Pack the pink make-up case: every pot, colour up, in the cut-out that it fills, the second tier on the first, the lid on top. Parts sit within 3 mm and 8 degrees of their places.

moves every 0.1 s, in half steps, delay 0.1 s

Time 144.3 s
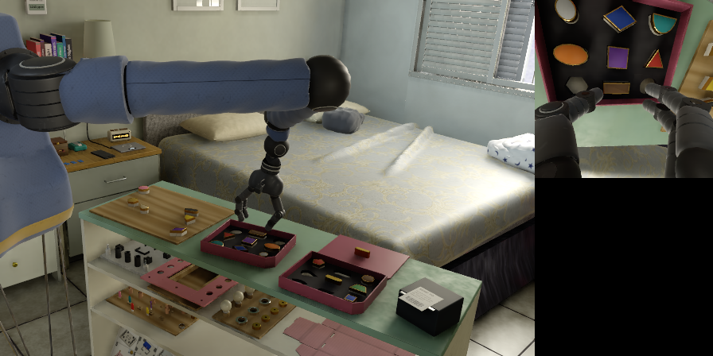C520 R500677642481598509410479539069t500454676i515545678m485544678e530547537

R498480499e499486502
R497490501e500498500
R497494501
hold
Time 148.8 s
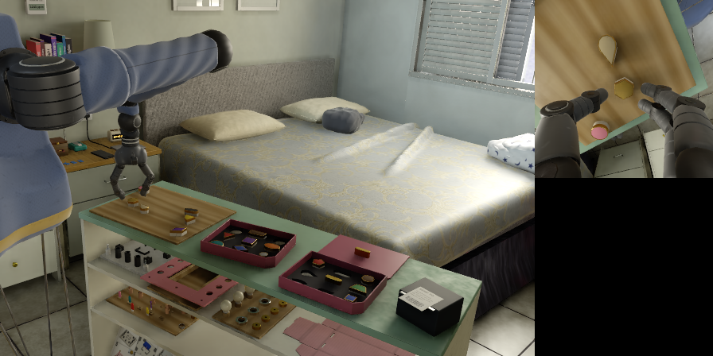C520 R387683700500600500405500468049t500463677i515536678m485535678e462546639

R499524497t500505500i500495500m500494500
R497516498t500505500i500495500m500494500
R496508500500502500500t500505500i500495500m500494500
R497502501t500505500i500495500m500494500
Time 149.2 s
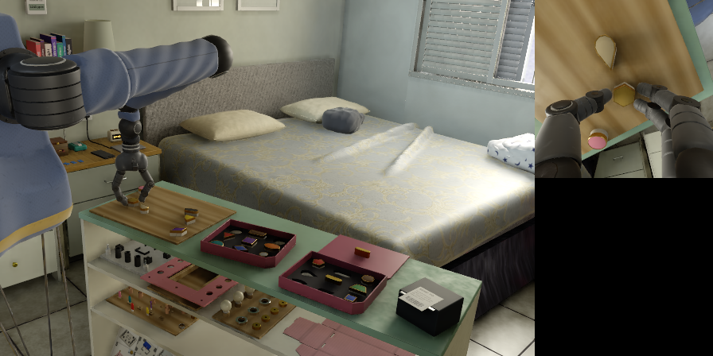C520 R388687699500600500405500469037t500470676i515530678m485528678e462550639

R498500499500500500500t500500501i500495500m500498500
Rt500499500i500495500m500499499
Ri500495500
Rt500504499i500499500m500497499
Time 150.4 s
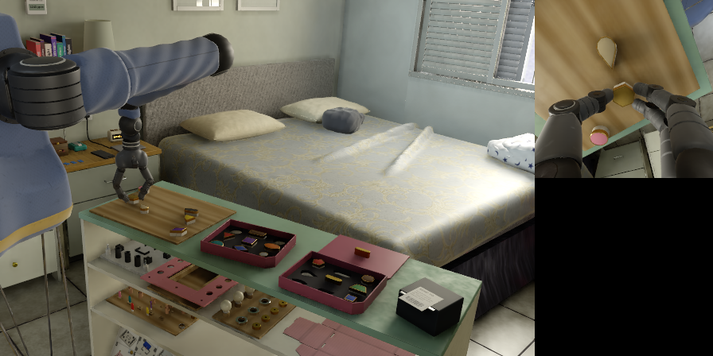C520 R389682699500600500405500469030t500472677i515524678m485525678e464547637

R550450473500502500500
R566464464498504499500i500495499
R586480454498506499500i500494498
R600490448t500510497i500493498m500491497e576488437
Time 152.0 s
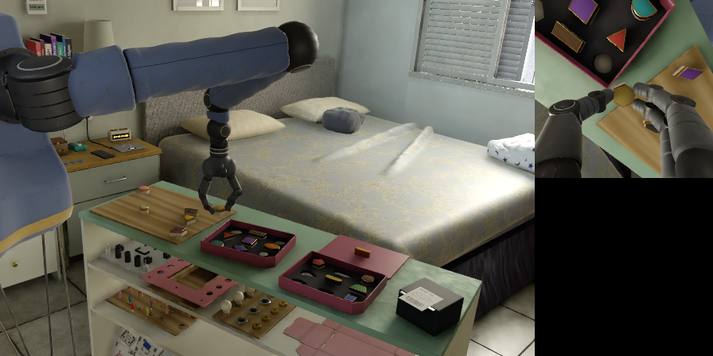C520 R475674655503600500402503482030t500472677i515524678m485525678e518534573

R607496445501504498500
R605498444501506498500e537530402
R605500444499506497500e533534404
R602508445499504497500e524532420
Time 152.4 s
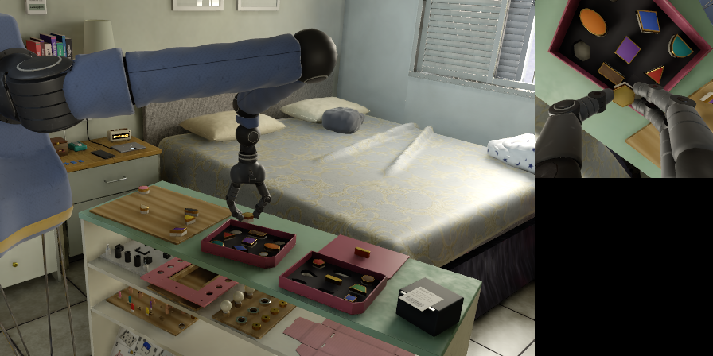C520 R499674644504600501401504486030t500472677i515524678m485525678e526537552

R590510454499504497500e521536427
R572512462499504497500e516538438
R553516470
R539512480499502497500
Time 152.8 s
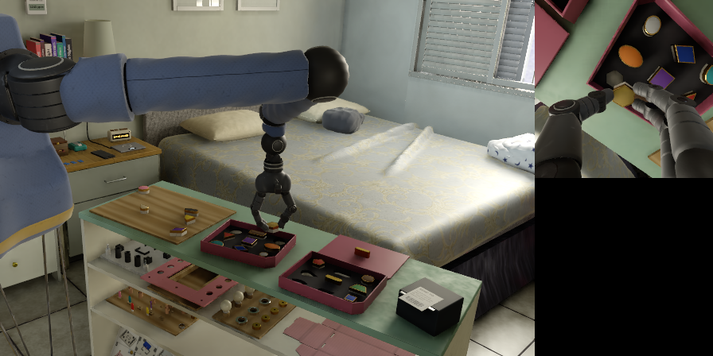C520 R515677636504600500401504488030t500472677i515524678m485525678e529543541

R518508489
R502504497
R498500499501500498500
hold
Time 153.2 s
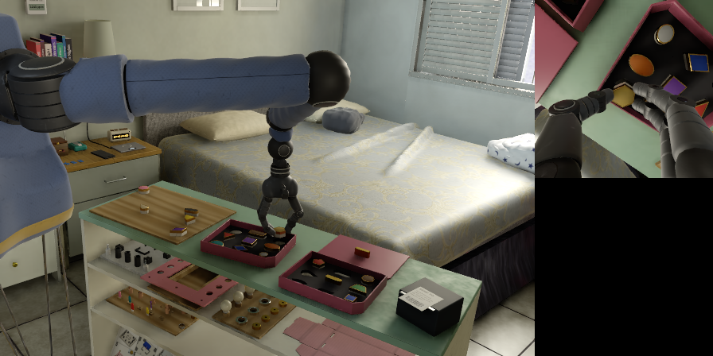C520 R519680634505600500401505489030t500472677i515524678m485525678e530545538

hold
hold
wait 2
R495496502
hold
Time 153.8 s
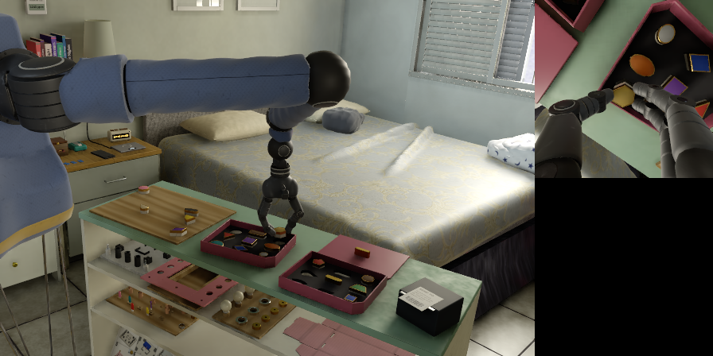C520 R519679634505600500401505489030t500472677i515524678m485525678e530545537

hold
hold
R498506499500496500500t500508498i500495499m500492498
R500514500500494500500t500507498i500496499m500493498
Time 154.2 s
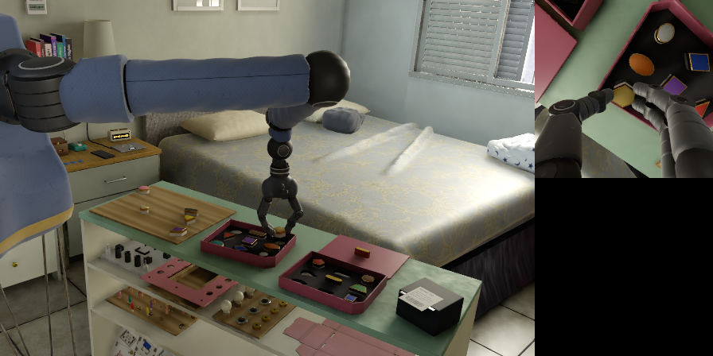C520 R519680634505600501401505489030t500472677i515524678m485525678e530545538

R500518500500496500500t500506498m500494498
R497518501t500505499i500497499
R496516500m500495499
R498510499t500504499
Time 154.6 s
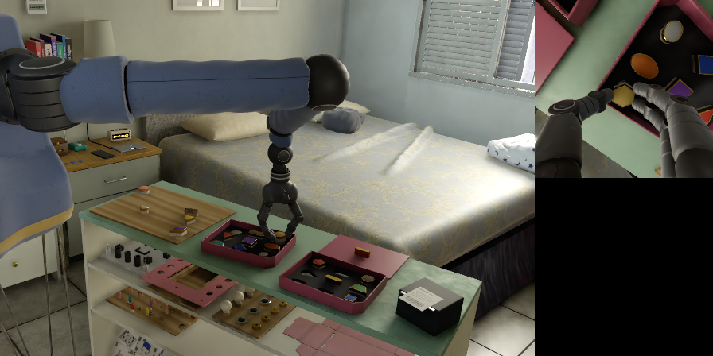C520 R519684634505600500401505486031t500472677i515524678m485525678e530547539

R498504499i500498500
R498502499
hold
Ri500498499
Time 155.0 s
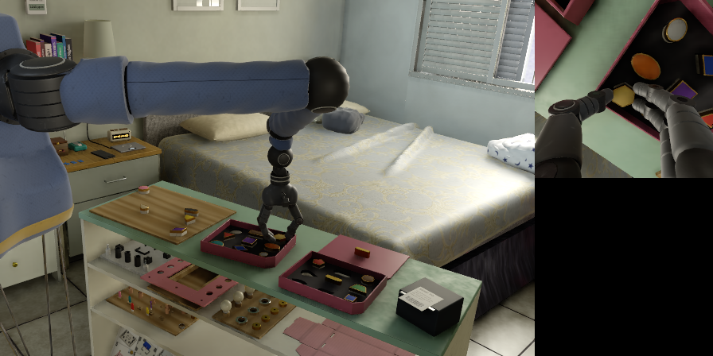C520 R519686634505600501401505486031t500472677i515525678m485526679e530548539

hold
hold
Rt500502500i500499500m500498500
R496494500t500499500i500500501m500499500
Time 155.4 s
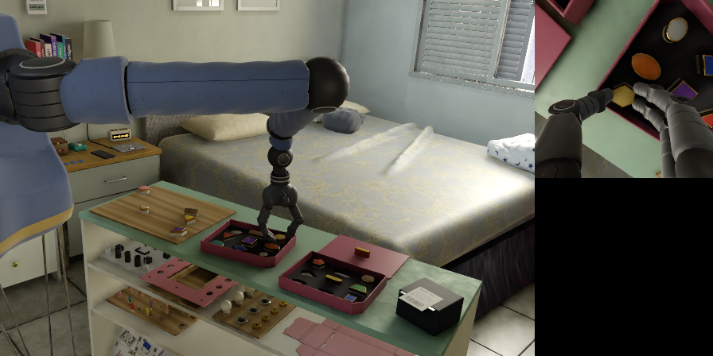C520 R519686634505600501401505486031t500472677i515525678m485526679e530548539

Rt500498500i500502500m500501500
R498494499t500497500i500503500m500503500
R498494499t500497500i500504500m500504500
R498492499i500504500m500504500
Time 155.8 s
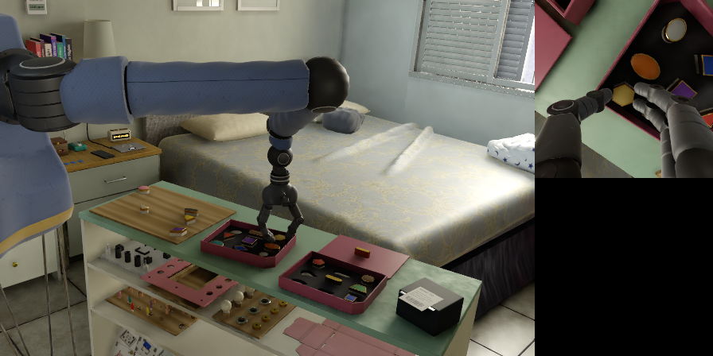C520 R519686634505600501401505486036t500469677i515527678m485528679e530548539

R496484500t500500499
R496474500m500501499
R497468501m500500499e499482497
R498470499
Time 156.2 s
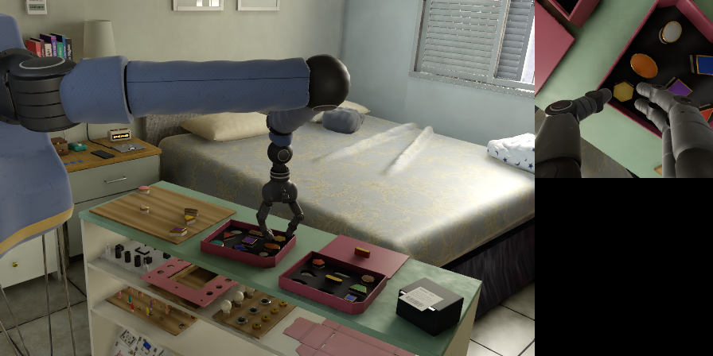C520 R519681634505600501401505486039t500468676i515530678m485530678e530546538

R498480499500498500500
hold
hold
hold
hold
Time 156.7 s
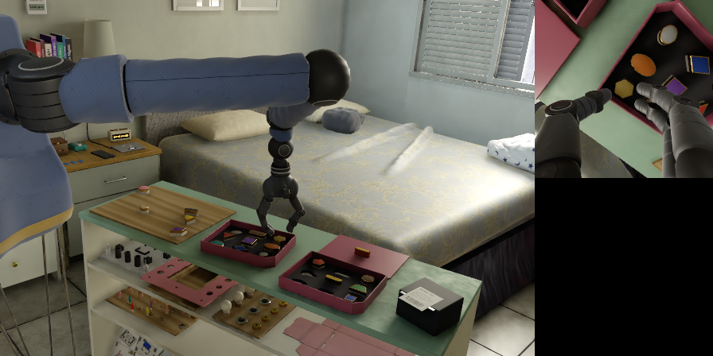C520 R519679634505600501401505485039t500468676i515530678m485530678e530544537

R482494511t500496500i500504500m500504500
R467490523500498500500t500492500i500508500m500508500
R450486536500496500500
R435484546500494500500m500505500
